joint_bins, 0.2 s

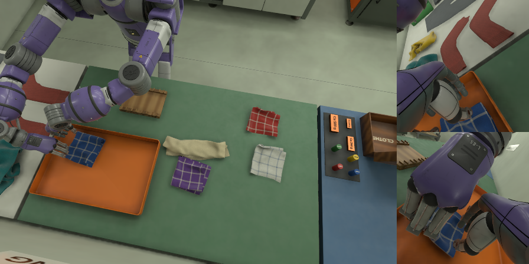R joints 99 28 -62 42 109 -82 -83, 620 -158 77, 0 14 -99, 0 99 14, 23, tips 15 28 124, 21 66 126, 4 66 125, -12 66 122. L joints 111 -3 -93 56 102 -60 -37, 536 -157 76, 0 14 -99, 1 99 14, 23, tips 15 -27 124, 21 -66 126, 4 -66 125, -13 -66 121. Torso joints 399. Base. Camera 799 437 971, -38 -5 -93, -18 98 2

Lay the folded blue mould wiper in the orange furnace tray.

128 128 128 129 128 128 128 62 128 128 128 128 128 128 128 128 128 128 128 128 128 129 128 129 128 128 129 62 128 128 128 128 128 128 128 128 128 128 128 128 128 128 128 128
